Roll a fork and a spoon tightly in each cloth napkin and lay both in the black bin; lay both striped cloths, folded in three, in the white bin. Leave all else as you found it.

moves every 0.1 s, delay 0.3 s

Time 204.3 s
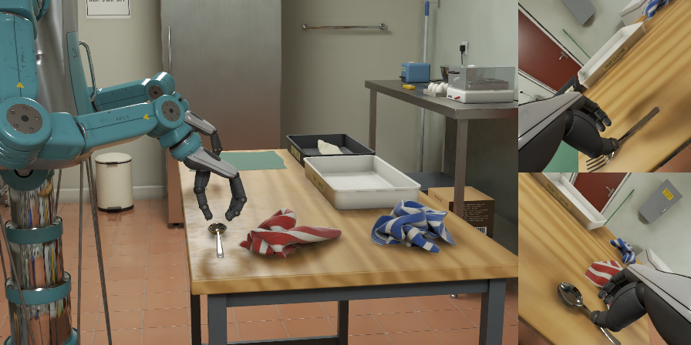C512 R484595600500600500599500512023t515528624i521566625m504566625e405546548 L468595733500600500401500488023t515472625i521434625m504434625e375555753

R499511499t500504499i500499500m500499500 L499513500t500498500i500502500
R500511499t500501500 L500512500t500495499i500503499m500502500
R500510499i500499500m500499500 L500511500t500501500i500501500m500501500
R500508500501501500500t500504499i500497499m500498499 L500509500t500501500
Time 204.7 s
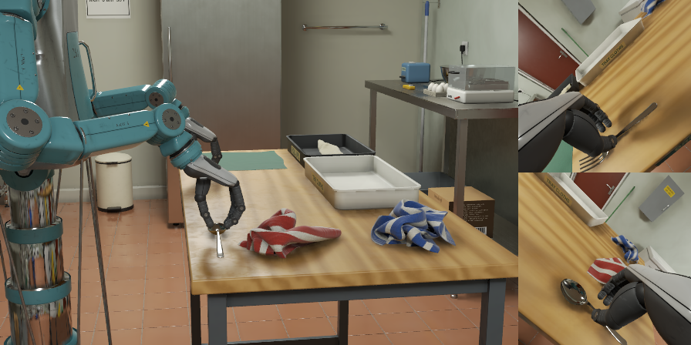C512 R484599600499600500599501511018t515531624i521565625m504564625e404547550 L467600733500600500401500488017t515468624i521436625m504435625e374556752

R500506500t500499500i500499500m500500501 L500506500t500497500i500502500m500501500
R500504500t500501500m500499500 L500504500t500501500i500499500m500499500
Rt500504499i500498500m500499500 Lt500497500i500502500m500501500
Rt500499501i500500501m500501500 L500501500t500504501i500499501
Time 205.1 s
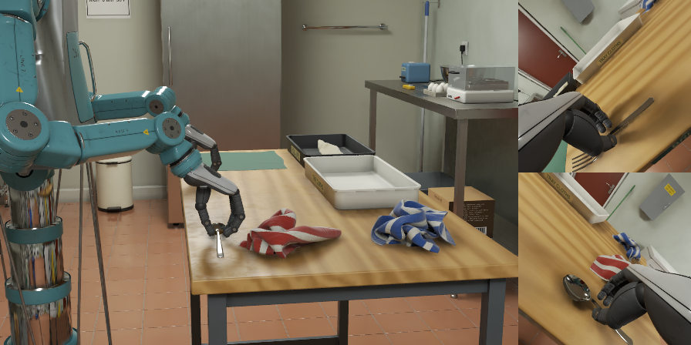C512 R484603600499600500599500510013t515534624i521562624m504562625e403548551 L467604733500600500401500488013t515466624i521438625m504437625e373556751

Rt500500501i500499501m500498500 Lt500500501i500501501m500502501
Rt500502501i500496500m500495500 Lt500497500i500504500m500504500
Rt500504500i500494500 Li500506500m500505500
Rt500505500i500494500m500495500 Lt500495500i500506500m500505500
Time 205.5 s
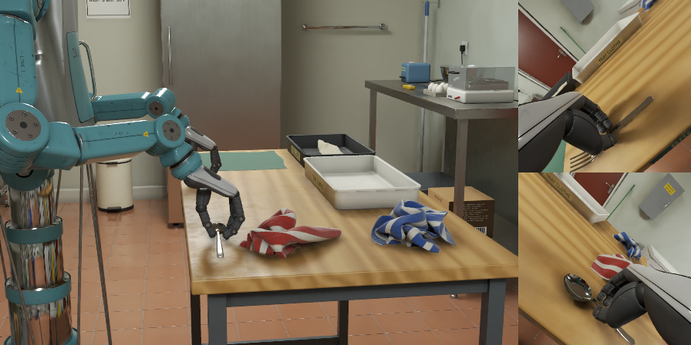C512 R484603600499600501599500510013t515533624i521562626m504562625e403548551 L467605733500600500401500488014t515467624i521438626m504437625e373556751

Rt500505500i500495500m500495500 Li500506500m500505500
Rt500503500i500494500m500495500 Lt500502500i500501499m500505500
Rt500503499i500497499m500500499 Lm500506500
Rt501508497i500496498m500499499 Lt500494498i500505498m500500499
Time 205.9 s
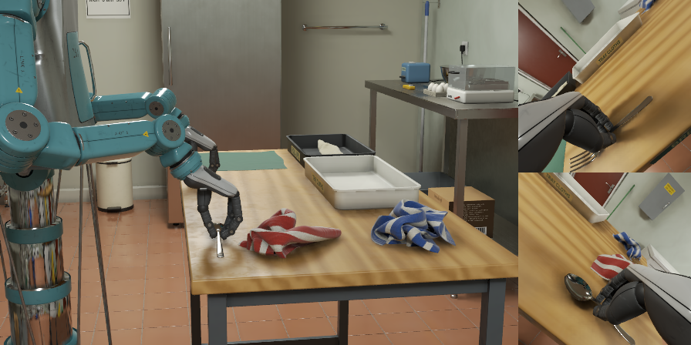C512 R484603600500600501599500510003t515537625i521556626m504556626e403548551 L467605733500600500401500488004t516463625i521444626m504443626e373556751

Rt501511496i499495497m500499498 Lt501488497i500508498m500500499
Rm500497498 Lt501487496
Ri499493497m500495498 Lt501489497i499508498m500502499
hold
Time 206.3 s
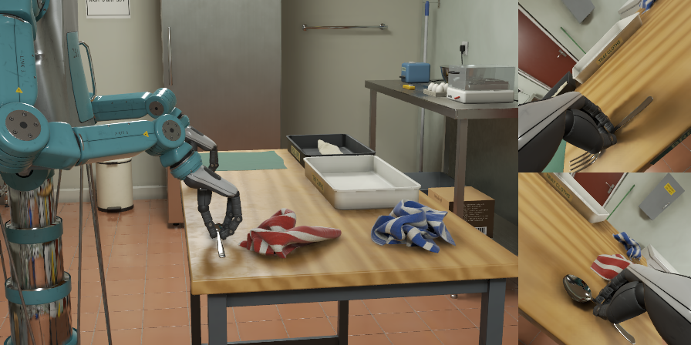C512 R484603600499600500599500510002t515538624i521555626m504556625e403548551 L467605733500600500401500488003t515463624i522445625m504445625e373556751

Ri500493498m500496499 Li499509497
hold
hold
hold
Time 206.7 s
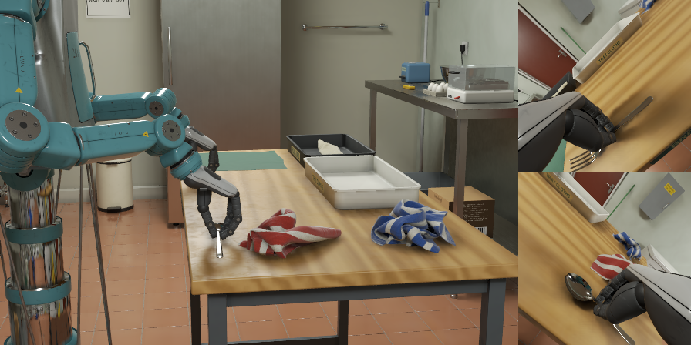C512 R484603600499600500599500510001t515538624i521555625m504555625e403548551 L467605733500600500401500488002t516463624i521445626m504445625e373556751

hold
hold
R500496500 L500496500
R500491500 L501493500
R500489500 L501490500
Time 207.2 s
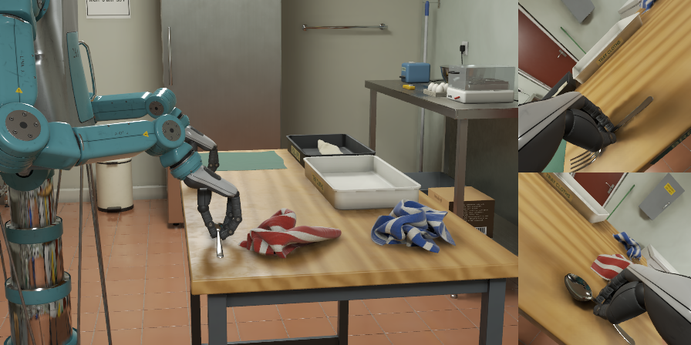C512 R484603600499600501599500510001t515538624i521554626m504555625e403548551 L467605733500600500401500488002t516463625i522445626m504445625e373556751

R500489500 L501490500
R501489500 L501490500
R501489500 L501490500
R501489500 L501491500
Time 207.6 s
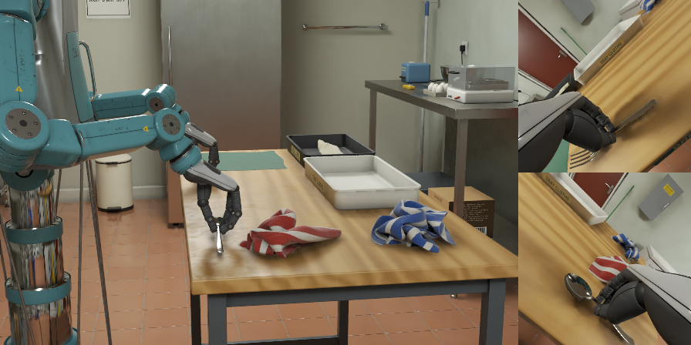C512 R484599600500600501599500510001t515538624i521554626m504555625e404547550 L468601733500600500401500488002t515463625i522446626m504444625e374556751

R501488500 L502490498
R503486501 L511485488
R505483502 L521481476
R508482502 L527483466
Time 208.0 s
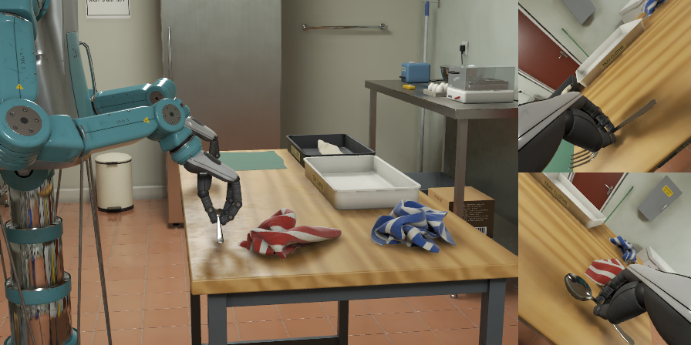C512 R484595600500600501600500510001t515538624i521554626m504555625e405546549 L468597733500600500401500488003t515463625i522446626m504444625e375556752

R511483503 L530488461
R514484504500499500500 L531493459
R516486505 L531496459
R518489505 L530498458e535499472
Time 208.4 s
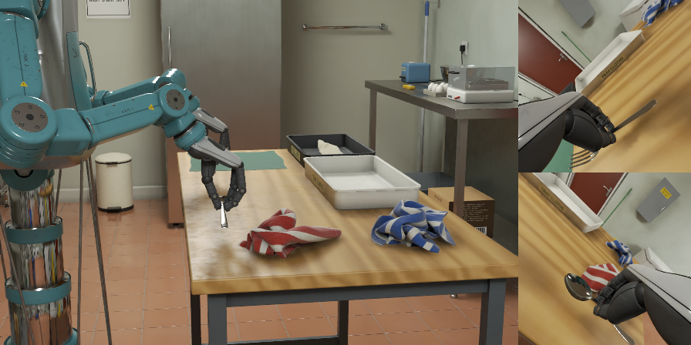C512 R487587601500600500599500510001t515538624i521554626m504555625e409545549 L478591720500600500401500488003t515463625i522446626m504444625e388559744

R519492505 L530499458e537492482
R519493505 L529501459e539486491
R519495505 L528502461e539483493
R519496504 L526502463e534486485
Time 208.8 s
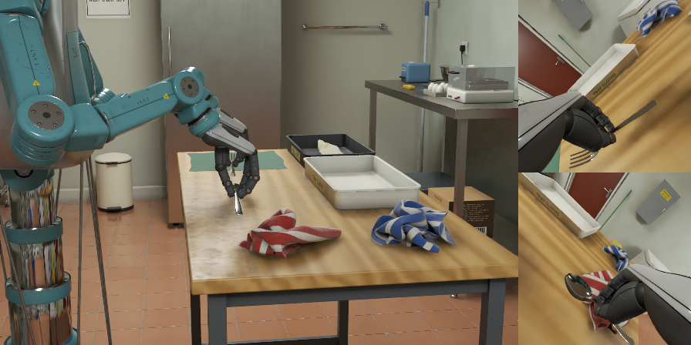C512 R495583603499600500599501511001t515538624i521554626m504555625e416545552 L491590702499600500401499488003t515463625i522446626m504444625e404558732

R518497504500499499500 L525502465
R516498504 L523502468
R514499504 L520502471t502490497i499509496
R512499503 L517502476
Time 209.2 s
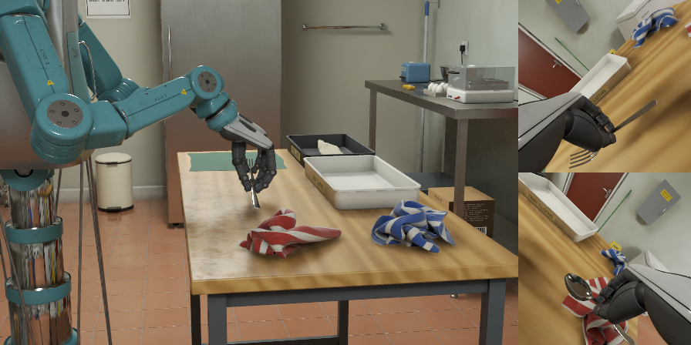C512 R503581605500600500599500511001t515538624i521554626m504555625e423545556 L502591686499600501401499488003t515463625i522446626m504444625e419552725

R510499502 L513502480e514489486
R505500502 L508501488
hold
hold
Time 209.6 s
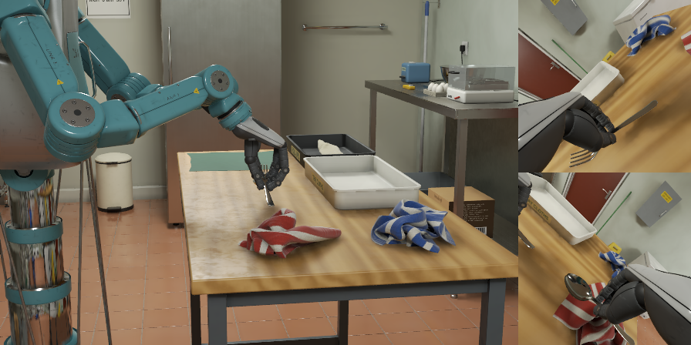C512 R508581606500600500599500512001t515538624i521554626m504555625e426545559 L510592675499600500401499489002t515463625i522447625m504444625e426547715

hold
B500502500
B499507500
B498515500
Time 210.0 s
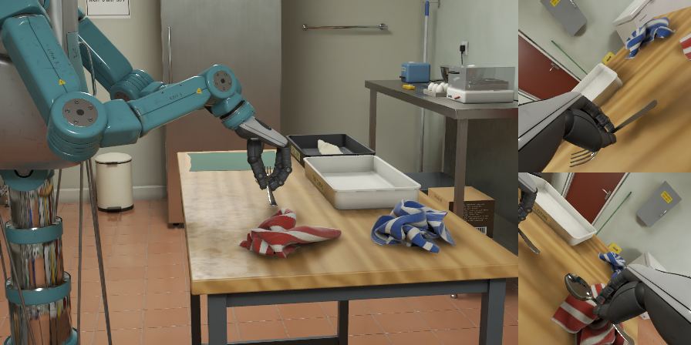C512 R508581606500600500599500512001t515538624i521554626m504555625e427545560 L510592674500600500401500488002t515463625i522447625m504444625e427547715

B497523500
B496531500
B495538500
Rt500509497 B494544500
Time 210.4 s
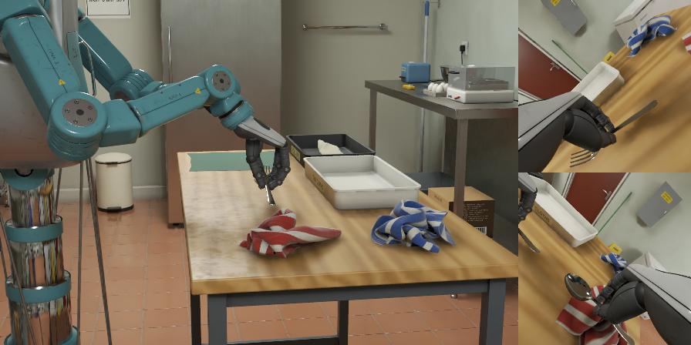C512 R507581612500600501599500512001t515538624i521554626m504555625e425545565 L509592680500600500401500488002t515463625i522447625m504444625e425547721

Lt503490497m500502499 B493550500
B493555500
B492560500
B491564500
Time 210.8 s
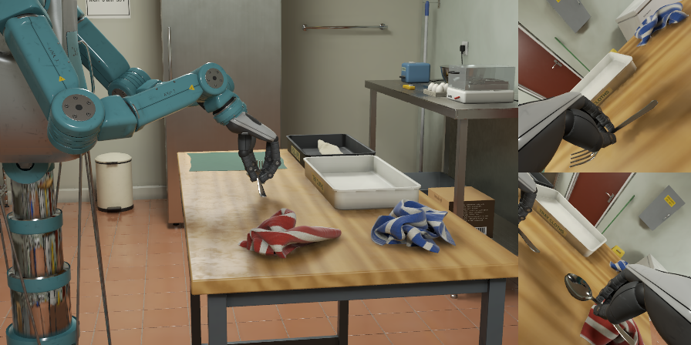C512 R502581630500600500599500512001t515538624i521554626m504555625e420545584 L504592698500600500401500488003t515463625i522447625m504444625e421547739

B491567500
Lt499493498i499503499m500502499 B491568500
B491569500
L500500500i499504499 B491570500
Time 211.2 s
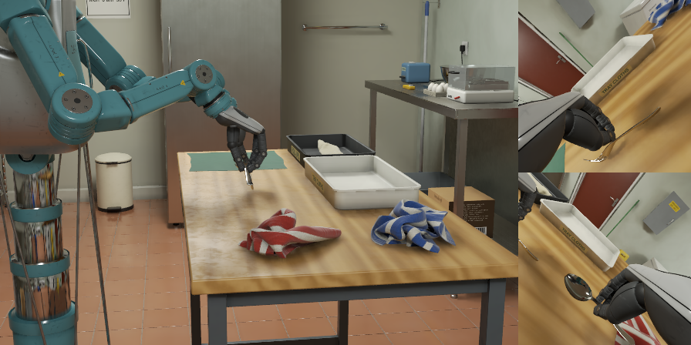C512 R495581657500600500599500512001t515538624i521554626m504555625e413545611 L497592726500600500401500488000t517459624i522450624m504446625e414547766

Lt501494498 B491569500
Lt501494498 B491568500
Li500505498m500501500 B491565499
Lt500499500i500502500m500499501 B492562499
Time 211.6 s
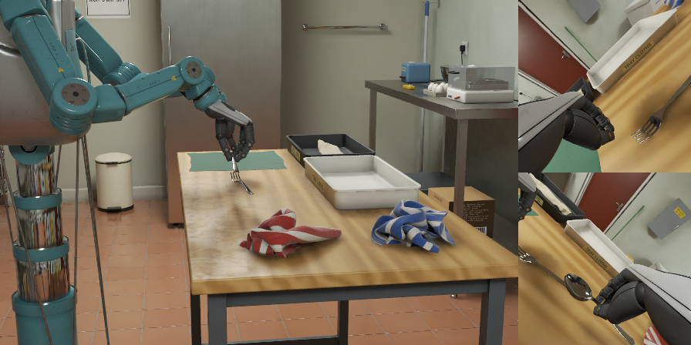C512 R488581687500600500599500512001t515538624i521554626m504555625e406545641 L490592756500600500401500488000t515458623i521449625m504447624e406547796

B492558500
B493553500
Lt501497499i500503499m500501500 B494547500
Lm500501500 B500496500
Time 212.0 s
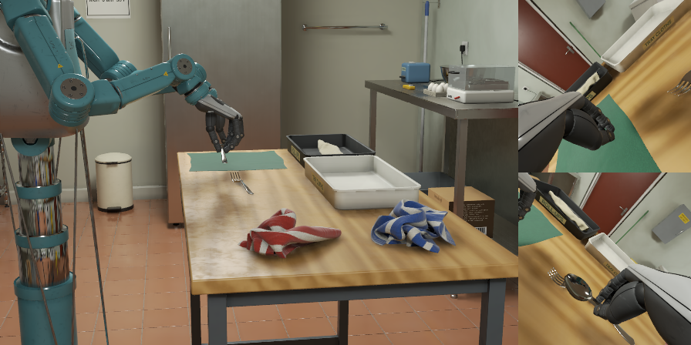C512 R481581714500600500599500512001t515538624i521554626m504555625e399545667 L483592782500600500401500489000t515459624i521449626m504447625e399547823

hold
hold
hold
hold
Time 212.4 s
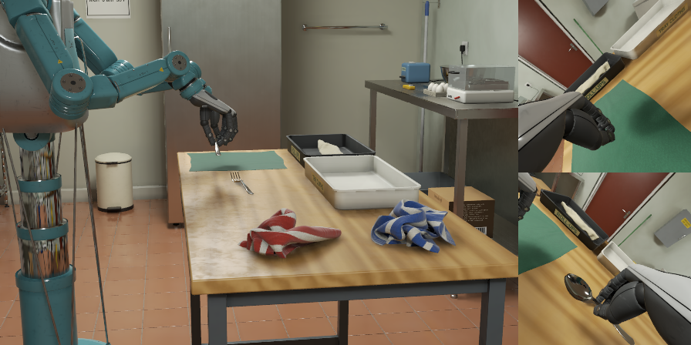C512 R479580723501600499599499512001t515538624i521554626m504555625e398545673 L481592791500600499401500488000t515459624i521449625m504447625e398547829

hold
hold
hold
hold
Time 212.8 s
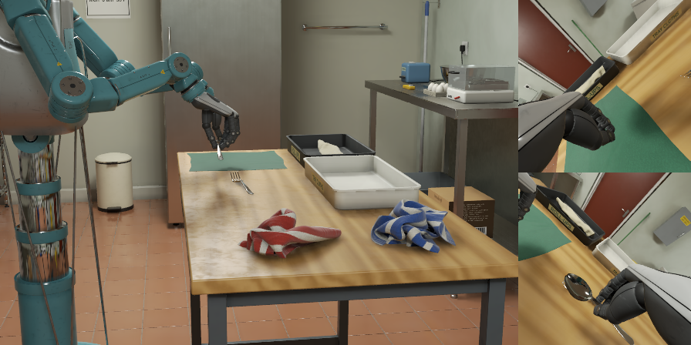C512 R479580720500600500599500512001t515538624i521554626m504555625e398545672 L481592788500600500401500488000t515459624i521449625m504447625e398547827

hold
L500500500 B500500500
hold
hold
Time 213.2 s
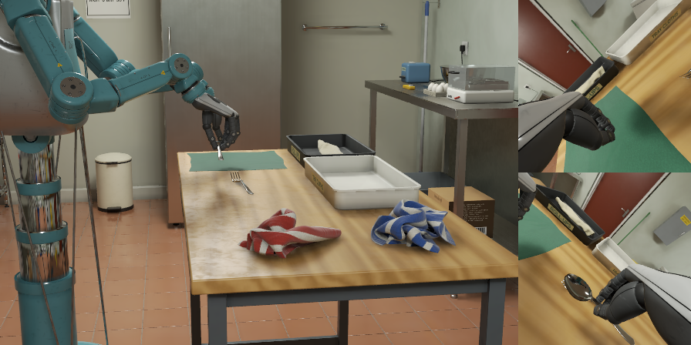C512 R479580719500600500599500512001t515538624i521554626m504555625e398545672 L481592787500600500401500489000t515459624i521449625m504447625e398547827

hold
hold
R499501512 L497499510500501499500
R499503525 L493498519t500501500i500498500m500496500
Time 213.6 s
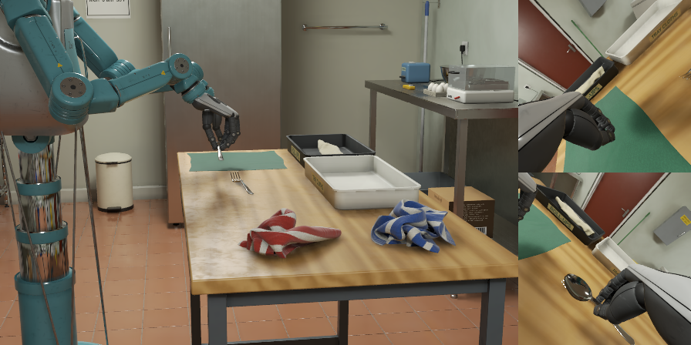C512 R479581718500600500599500512001t515538624i521554626m504555625e398545672 L481592786500600500401500489000t515459624i521449625m504447625e398547827

R498504535 L491499525500501498500t500511501i500490501m500487501
R498504536 L492498525500501498500t501517501i501480501m500486500
R498504536 L492498524500501499500t500519500i500480500m500484500
R498504537500501500500 L492498523500502499500i499486499m500489500
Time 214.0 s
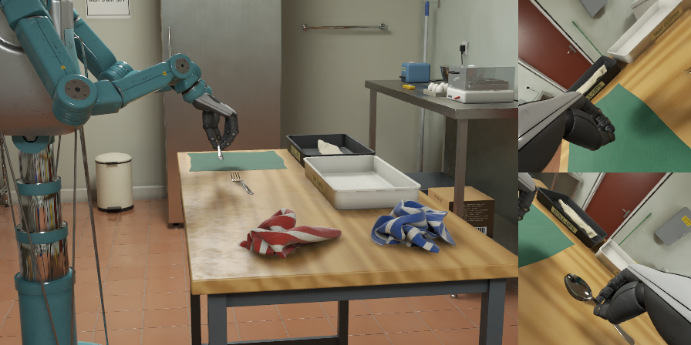C512 R479582727500600500599500512001t515538624i521554626m504555625e400547678 L479591793502600500401502490002t515462624i521446626m504443625e395549833

R498505539 L491499524500502498500
R498505540 L491498525t500502500
R497506539 L492498524500501498500i500499500
R498506539 L492498523
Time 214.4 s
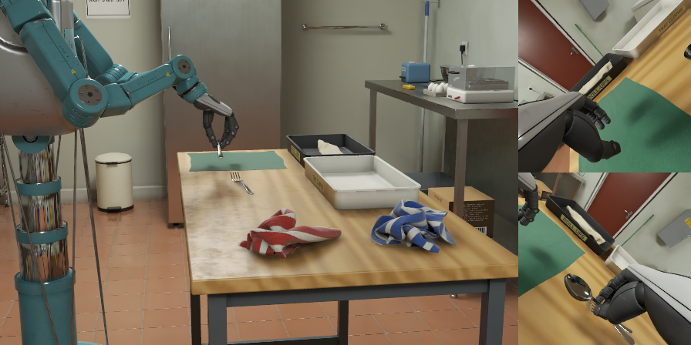C512 R478583743500600500599500511001t515538624i521554626m504555625e403550690 L476590803504600500400504492038t515480624i521426625m504427625e389552842

R498506539 L492498523501501499500
R498507539 L492498524500501498500
R498507539 L492498524500502498500e487497523
R498507538 L491498524e488496523
